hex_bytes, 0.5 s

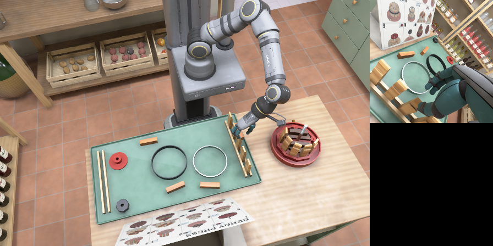R 170 978 538, 0 100 0, -96 0 -29, 25, tips 13 20 104, 20 58 105, 5 58 105. Base. Camera 1128, -5 85 52, 100 5 0

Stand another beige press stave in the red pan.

7F68109D480280381DAF2800800800800800800800800800800800800
